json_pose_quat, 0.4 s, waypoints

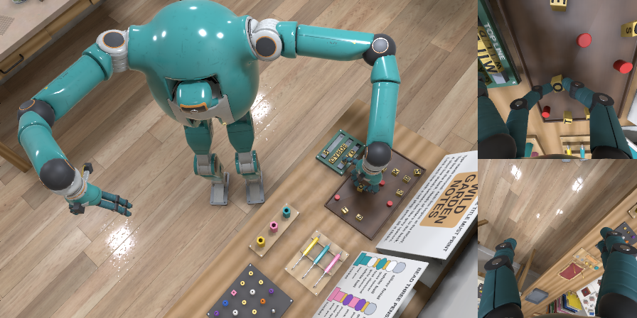R 529 -228 339, 0 0 -100, 0 100 0, 126, tips 0 -75 146, 12 74 147, -12 74 147. L 362 526 39, -3 -4 -100, 81 59 -5, 57, tips 0 16 145, 12 -104 128, -12 -13 148. Base. Camera 910 274 1361, -45 -11 -89, 0 99 -12
{"right": {"position": [0.529, -0.228, 0.339], "rotation": [0.001, 0.000, 1.000, 0.000], "gripper": 0.126, "thumb": [0.000, -0.075, 0.146], "index": [0.012, 0.074, 0.147], "middle": [-0.012, 0.074, 0.147]}, "left": {"position": [0.362, 0.526, 0.039], "rotation": [0.005, -0.452, -0.892, 0.025], "gripper": 0.057, "thumb": [0.000, 0.016, 0.145], "index": [0.012, -0.104, 0.128], "middle": [-0.012, -0.013, 0.148]}, "base": [0.000, 0.000, 0.000]}

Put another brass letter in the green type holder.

{"right": {"rotation": [0.000, 0.000, 1.000, 0.000]}, "left": {"position": [0.345, 0.516, 0.064], "rotation": [0.006, -0.452, -0.892, 0.023], "gripper": 0.042, "thumb": [0.000, 0.011, 0.143], "index": [0.012, -0.103, 0.128], "middle": [-0.012, -0.006, 0.144]}, "base": [0.000, 0.000, -0.001]}
